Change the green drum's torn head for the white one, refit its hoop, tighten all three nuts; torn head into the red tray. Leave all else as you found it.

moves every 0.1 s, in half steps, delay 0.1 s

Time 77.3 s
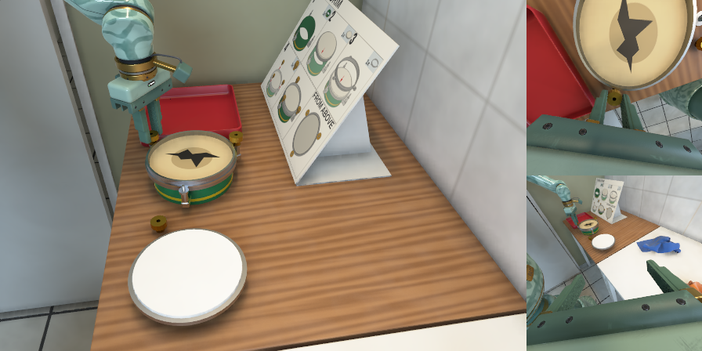C538 R449559243536546581593489465110e369560169 L447610419500600500472500404024e388515426

L500498500500394497500
L500498500499394498500
L500498500499392498500
L500498500499392498500
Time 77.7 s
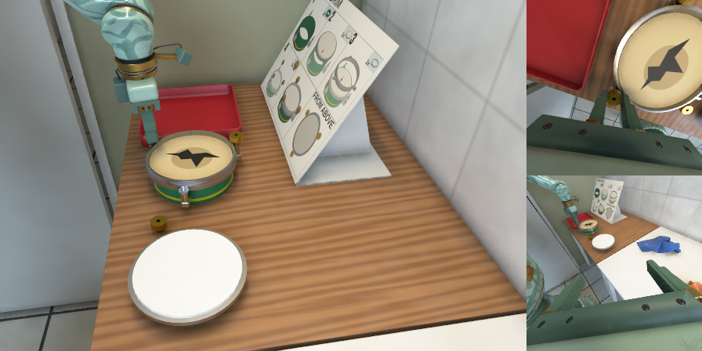C538 R449559243536546581593489465110e369560169 L448610419500600500550500413024e387516426

L500498500499394498500
L500498500499396498500
L500498500499394498500
L500498500499394498500
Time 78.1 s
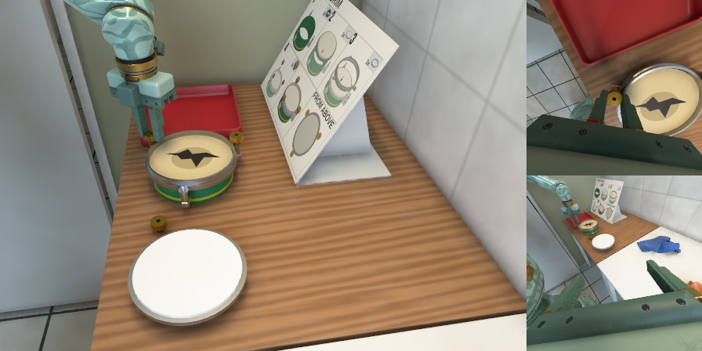C538 R449559243536546581593489465110e369560169 L448610419500600500597500477024e387516426

L500498500499394498500
L500498500499396498500
L499498498500396497500
L497498500500396497500e500492503
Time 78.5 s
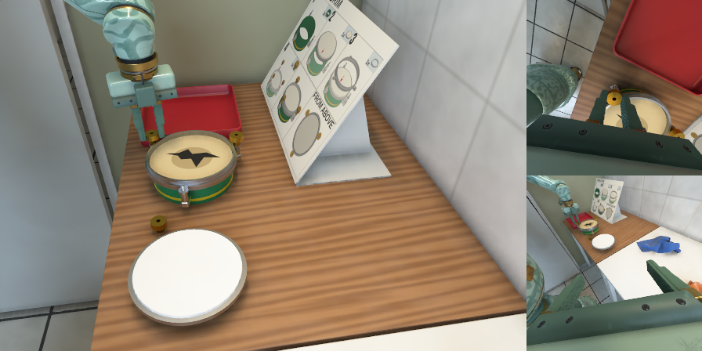C538 R449559243536546581593489465110e369560169 L448610419499600500584500554024e387516426

L500498500499394498500
L501498502499400498500
L500498500500440497500
L499498498502480499500
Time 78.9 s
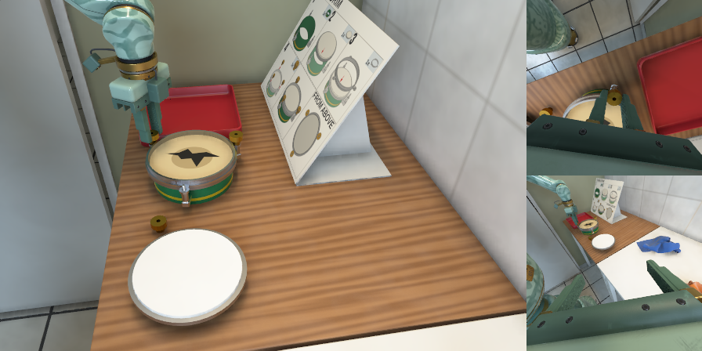C538 R449559243536546581593489465110e369560169 L448610419500600500533500594024e387516426

hold
L500498500500500500500
hold
hold
L500498500500500500512
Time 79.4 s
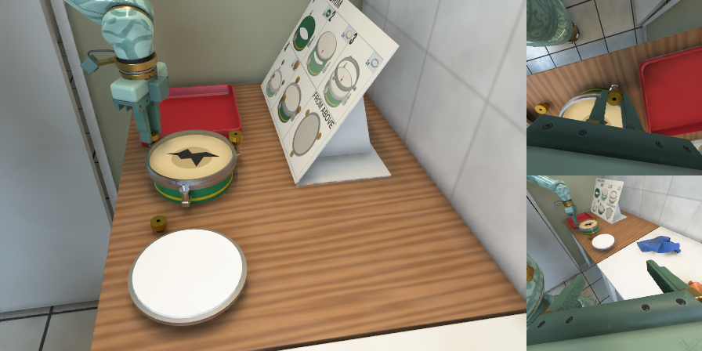C538 R449559243536546581593489465110e369560169 L447610419500600500532500595024e387516426

hold
hold
hold
L500500500500508500500
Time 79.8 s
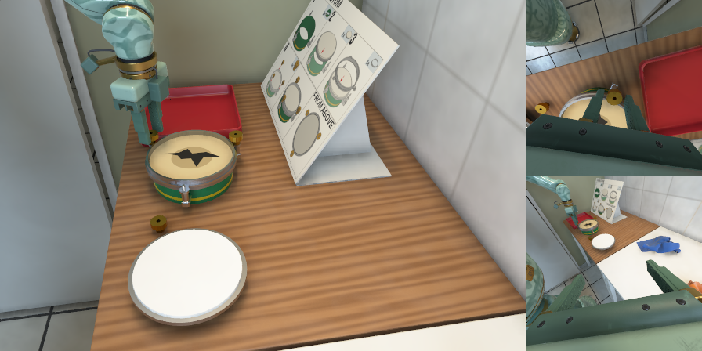C538 R449559243536546581593489465110e369560169 L448610419500600500532500595036e387515426

L500500500500544500500
L500500500500584500500
L497500500501604502500
L497500500501606502500
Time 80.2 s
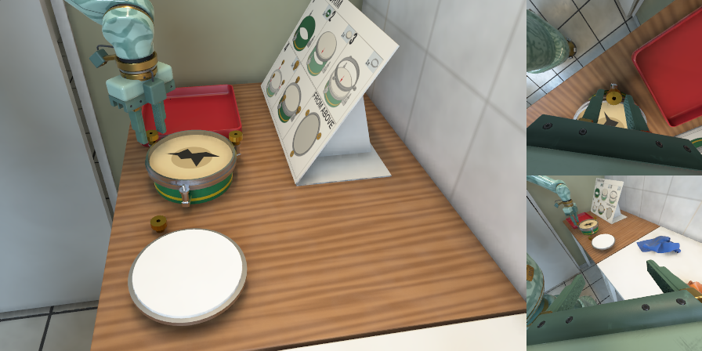C538 R449559243536546581593489465110e369560169 L448610419500600500576500565036e387516426

L500498500500604500500
L500498500500606500500
L498500501503606500500
L498500501503606500500
